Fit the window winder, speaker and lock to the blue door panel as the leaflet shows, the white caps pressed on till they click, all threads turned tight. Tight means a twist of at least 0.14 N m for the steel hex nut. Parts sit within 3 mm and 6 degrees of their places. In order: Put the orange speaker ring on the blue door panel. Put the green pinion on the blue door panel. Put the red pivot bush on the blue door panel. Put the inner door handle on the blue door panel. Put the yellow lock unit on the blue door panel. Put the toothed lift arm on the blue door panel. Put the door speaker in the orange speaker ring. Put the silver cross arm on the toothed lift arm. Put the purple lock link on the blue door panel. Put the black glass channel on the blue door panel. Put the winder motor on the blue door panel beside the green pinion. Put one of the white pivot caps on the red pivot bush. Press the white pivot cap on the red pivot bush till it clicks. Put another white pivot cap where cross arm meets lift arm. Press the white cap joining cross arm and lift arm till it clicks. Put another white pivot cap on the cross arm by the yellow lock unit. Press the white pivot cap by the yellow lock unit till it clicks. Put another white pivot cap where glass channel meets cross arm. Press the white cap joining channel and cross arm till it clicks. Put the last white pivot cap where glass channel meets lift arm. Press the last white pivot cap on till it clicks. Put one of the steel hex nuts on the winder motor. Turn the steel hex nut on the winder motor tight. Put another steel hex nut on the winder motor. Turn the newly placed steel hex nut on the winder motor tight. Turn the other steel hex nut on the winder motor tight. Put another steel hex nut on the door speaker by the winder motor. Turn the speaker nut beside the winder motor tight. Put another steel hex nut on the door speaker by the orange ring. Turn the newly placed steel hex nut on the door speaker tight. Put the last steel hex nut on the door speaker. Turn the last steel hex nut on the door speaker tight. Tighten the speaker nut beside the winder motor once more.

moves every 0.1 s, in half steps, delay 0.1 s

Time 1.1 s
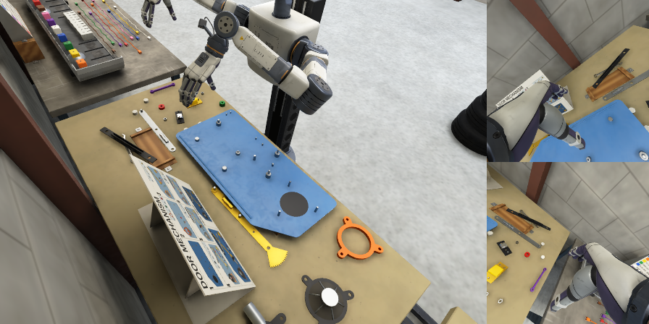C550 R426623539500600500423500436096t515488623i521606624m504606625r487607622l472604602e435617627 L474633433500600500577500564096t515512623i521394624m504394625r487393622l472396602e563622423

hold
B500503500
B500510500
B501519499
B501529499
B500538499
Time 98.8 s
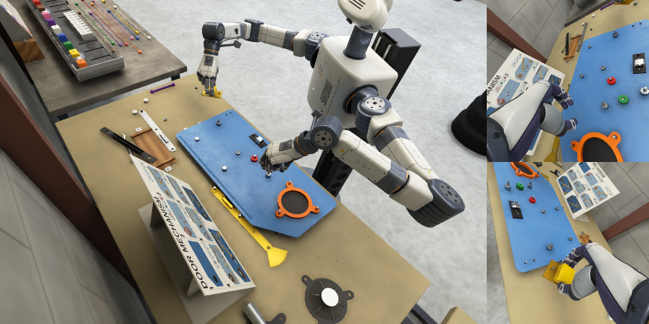C550 R483671491499600501471500404035t515522624i524571625m507571625r490543556l478542551e524646584 L538663382500600500598500481027t515474624i524433626m506433625r490460566l479461559e631637338

R579500451499572498500
R573502453499568498500
R565504459498560499500
R546512472498544501500
R528522483500528500500
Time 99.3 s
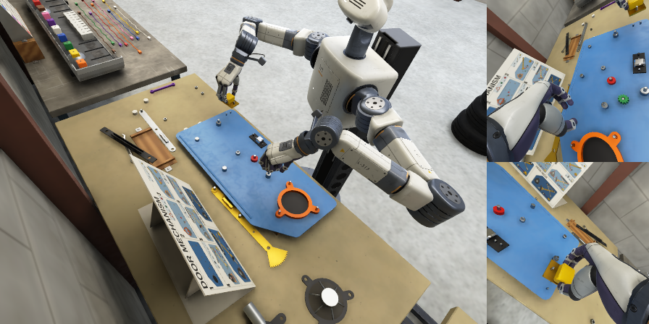C550 R500673480499600500425499434035t515522624i524571625m507571625r490543556l478542551e520644578 L538663382500600500598500481027t515474624i524433626m506433625r490460566l479461559e631637338

R514532492499516498500
R506538494499508498500
R503544497
R502546499
R501546502
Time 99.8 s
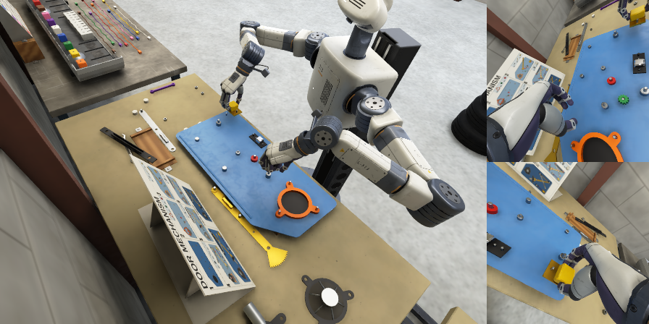C550 R502683479500600500422500438035t515522624i524571625m507571625r490543556l478542551e519649577 L538663382500600500598500481027t515474624i524433626m506433625r490460566l479461559e631637338

R500540500
R500524500
hold
hold
hold
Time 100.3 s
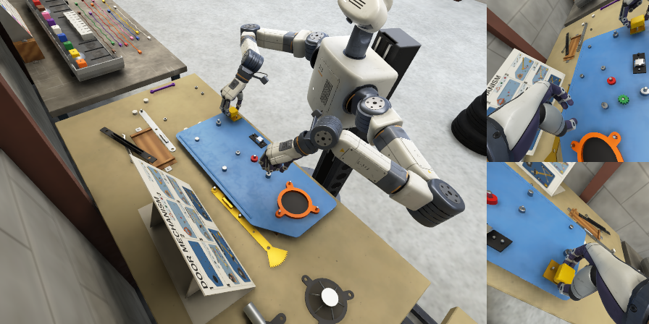C550 R502687479500600500422500438035t515522624i524571625m507571625r490543556l478542551e520652577 L538663382500600500598500481027t515474624i524433626m506433625r490460566l479461559e631637338

R500500500
R500502500498498499500
R500504500495498497500
R500502500495498497500
hold
R502500499
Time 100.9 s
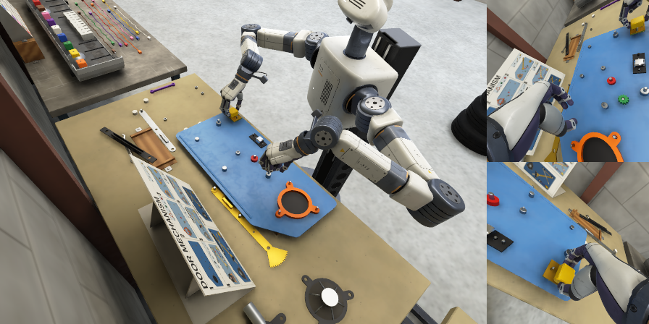C550 R502688479501600497423499437035t515522624i524571625m507571625r490543556l478542551e521652579 L538663382500600500598500481027t515474624i524433626m506433625r490460566l479461559e631637338

hold
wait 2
R500502500
R500506500499500498500
R500508500
R501508502
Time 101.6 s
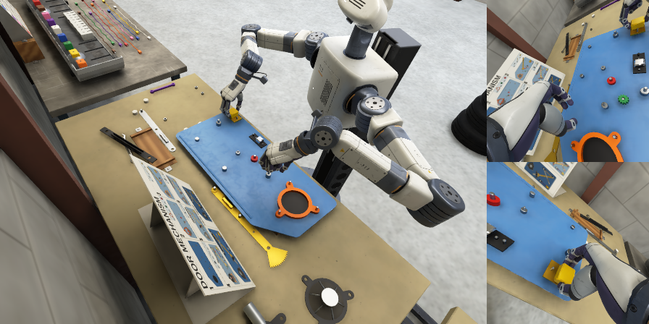C550 R502689479502600497423500437035t515522624i524571625m507571625r490543556l478542551e521653579 L538663382500600500598500481027t515474624i524433626m506433625r490460566l479461559e631637338

R501512502
R500514500e501496504
Re500496500
hold
hold
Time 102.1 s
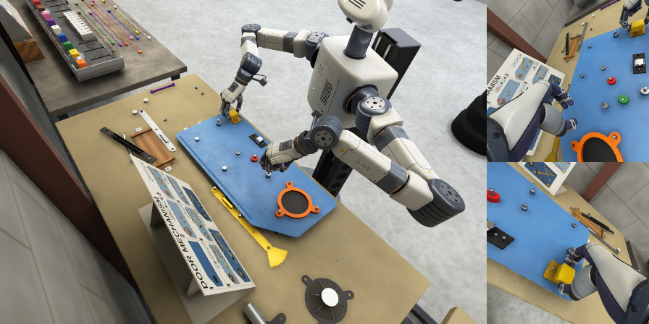C550 R502691479502600497423500437035t515522624i524571625m507571625r490543556l478542551e522653579 L538663382500600500598500481027t515474624i524433626m506433625r490460566l479461559e631637338

hold
Rt501517496i499491498m499492497
Rt500506499i500497499m500497499
Rt500499500i500501500m500501500
Rt500497500i500503500m500503500
Rt500495500i500505500m500505500
Rt500494500i500507500m500508500r500498504l501498503
R500502500i500505500m500506500l500499503
Rt500498500m500503500r500498507l500499504
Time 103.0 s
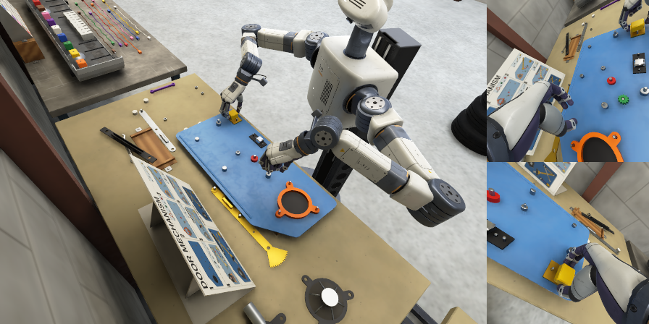C550 R502691479502600497423500437050t514514624i524579625m507579625r490541559l478541553e522653579 L538663382500600500598500481027t515474624i524433626m506433625r490460566l479461559e631637338

Rr500500504l500499502
Rr500500503l501498504
Rr500500502
Rr500500502l501499503
R500496500r500500502
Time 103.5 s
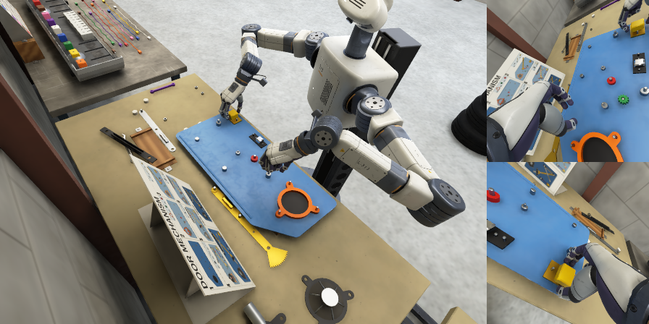C550 R502692479502600497423500437050t514514624i524579625m507580625r490541564l479539558e522653579 L538663382500600500598500481027t515474624i524433626m506433625r490460566l479461559e631637338

R500486500r500500502l500500502
R500470500
R500454500r500499501
R500440500
R500432500
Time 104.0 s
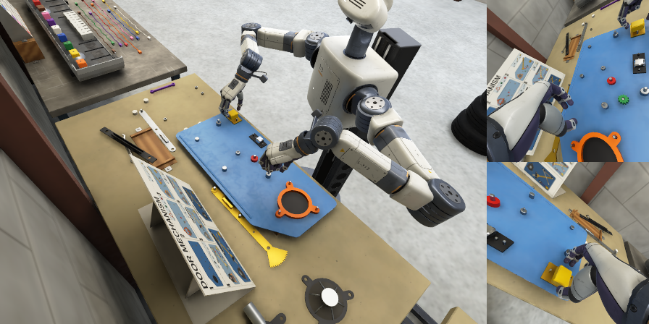C550 R502683479502600497423500437050t514514624i524579625m507580625r490540566l478539560e521649579 L538663382500600500598500481027t515474624i524433626m506433625r490460566l479461559e631637338

R500432500
R500444500
R500460500
R499478498
hold
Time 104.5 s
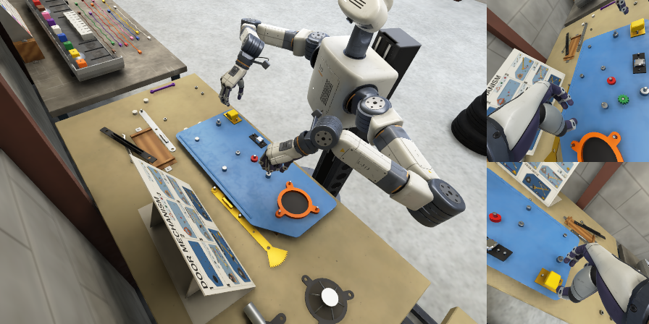C550 R502671479502600497423500437050t514514624i524579625m507580625r490540566l478539560e519644577 L538663382500600500598500481027t515474624i524433626m506433625r490460566l479461559e631637338

hold
R500500500
hold
B499501503
B498504512
B496510525
